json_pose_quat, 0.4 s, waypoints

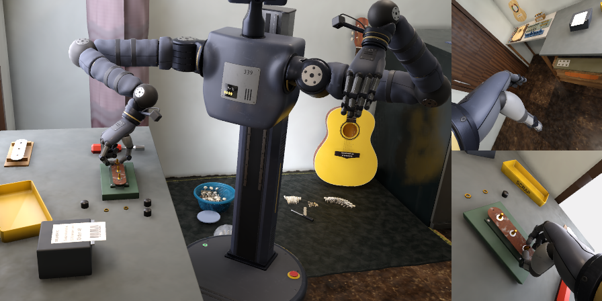R 432 -241 36, 0 1 -100, 88 -48 0, 6, tips 18 32 107, 18 62 108, 7 44 74, -10 40 66, -21 39 60. L 374 410 346, 0 0 -100, -100 0 0, 96, tips 15 12 123, 21 -106 124, 4 -106 125, -13 -107 122, -28 -104 102. Camera 1607 669 740, -83 -39 -40, -45 89 6
{"right": {"position": [0.432, -0.241, 0.036], "rotation": [0.004, -0.861, -0.508, -0.004], "gripper": 0.006, "thumb": [0.018, 0.032, 0.107], "index": [0.018, 0.062, 0.108], "middle": [0.007, 0.044, 0.074], "ring": [-0.010, 0.040, 0.066], "little": [-0.021, 0.039, 0.060]}, "left": {"position": [0.374, 0.410, 0.346], "rotation": [0.000, -0.707, 0.707, 0.000], "gripper": 0.096, "thumb": [0.015, 0.012, 0.123], "index": [0.021, -0.106, 0.124], "middle": [0.004, -0.106, 0.125], "ring": [-0.013, -0.107, 0.122], "little": [-0.028, -0.104, 0.102]}}

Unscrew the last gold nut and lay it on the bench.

{"right": {"position": [0.431, -0.240, 0.036], "rotation": [0.002, -0.996, -0.093, 0.000], "thumb": [0.018, 0.031, 0.107], "ring": [-0.010, 0.040, 0.065], "little": [-0.021, 0.039, 0.059]}, "left": {"rotation": [0.000, -0.708, 0.707, 0.000]}}
